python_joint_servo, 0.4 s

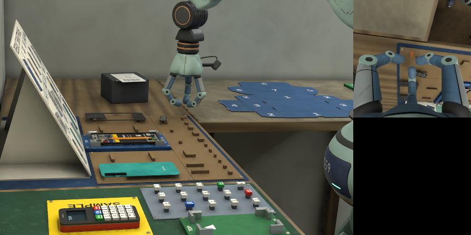R joints 36 32 103 7 39 -115, 389 -296 37, 0 0 -100, 28 96 0, 24, tips 0 -26 133, 15 8 133, -14 8 133. Torso joints 274. Base. Camera 622 1274 435, -13 -96 -26, -99 12 6
arm.servo_j([0.627, 0.561, 1.794, 0.131, 0.675, -2.015])
arm.gripper.move(0.024)
arm.move_thumb(0.000, -0.026, 0.133)
arm.move_index(0.015, 0.008, 0.133)
arm.move_middle(-0.014, 0.008, 0.133)
torso.move(0.274)
base.move(0.000, 0.000, 0.000)

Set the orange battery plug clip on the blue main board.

arm.servo_j([0.625, 0.585, 1.795, 0.138, 0.641, -2.038])
arm.gripper.move(0.017)
arm.move_thumb(0.000, -0.018, 0.133)
arm.move_index(0.014, 0.008, 0.133)
arm.move_middle(-0.013, 0.008, 0.133)
